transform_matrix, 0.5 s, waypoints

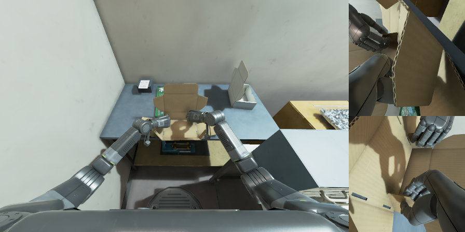R 547 -132 51, 55 -19 -81, 26 97 -5, 8, tips 17 41 120, 21 61 123, 4 67 124, -12 68 122, -27 69 109. L 543 66 33, 73 2 -68, -3 100 0, 0, tips 16 -39 125, 22 -52 126, 5 -51 124, -12 -51 121, -27 -52 109. Base. Head 0 50. Camera 67 -1 664, 64 0 -77, 0 -100 0
right matrix: -0.792 0.257 0.554 0.547 0.180 0.965 -0.190 -0.132 -0.583 -0.051 -0.811 0.051; gripper: 0.008; thumb: 0.017 0.041 0.120; index: 0.021 0.061 0.123; middle: 0.004 0.067 0.124; ring: -0.012 0.068 0.122; little: -0.027 0.069 0.109
left matrix: -0.681 -0.027 0.732 0.543 -0.018 1.000 0.021 0.066 -0.732 0.001 -0.681 0.033; gripper: 0.000; thumb: 0.016 -0.039 0.125; index: 0.022 -0.052 0.126; middle: 0.005 -0.051 0.124; ring: -0.012 -0.051 0.121; little: -0.027 -0.052 0.109
base: 0.000 0.000 0.000
head: 0.000 0.872

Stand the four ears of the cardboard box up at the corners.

right matrix: -0.922 0.303 0.242 0.577 0.239 0.935 -0.262 -0.109 -0.306 -0.183 -0.934 0.056; gripper: 0.000; thumb: 0.017 0.051 0.117; index: 0.021 0.053 0.122; middle: 0.004 0.060 0.123; ring: -0.012 0.062 0.122; little: -0.027 0.063 0.109
left matrix: -0.882 -0.096 0.461 0.557 -0.071 0.995 0.072 0.065 -0.466 0.031 -0.884 0.045; thumb: 0.024 -0.066 0.113; index: 0.019 -0.035 0.119; middle: 0.005 -0.045 0.121; ring: -0.012 -0.049 0.120
